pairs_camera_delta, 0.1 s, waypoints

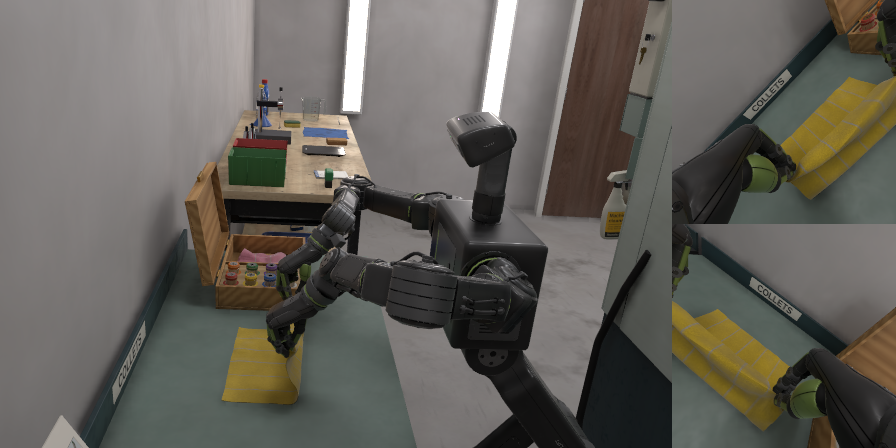R -104 183 1472, -5 97 22, -98 -1 -20, 0, tips 14 40 125, 22 51 126, 6 53 126, -10 43 56, -22 42 51. L -99 254 1234, -3 94 35, 99 9 -14, 0, tips 15 -45 124, 24 -49 125, 6 -46 125, -10 -43 56, -22 -42 51. Base. Camera 792, 7 -94 -35

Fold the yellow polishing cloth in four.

R: position x=-25 y=+18 z=+5 rotation rx=-0.3 ry=-0.5 rz=+5.1 thumb thumb_x=+6 thumb_y=+35 thumb_z=-18 index index_x=-3 index_y=-17 index_z=-9 middle middle_x=-2 middle_y=-18 middle_z=-11 ring ring_x=+1 ring_y=-1 ring_z=+1 little little_x=+1 little_y=-2 little_z=+1 | L: position x=-30 y=+23 z=+8 rotation rx=+0.4 ry=-0.6 rz=+1.7 grip=+1 thumb thumb_x=+4 thumb_y=-31 thumb_z=-17 index index_x=-5 index_y=+17 index_z=-8 middle middle_x=-2 middle_y=+15 middle_z=-10 ring ring_x=+0 ring_y=+0 ring_z=+0 little little_x=+1 little_y=+1 little_z=+1 | base forward=+0 left=+0 turn_left=+0.0
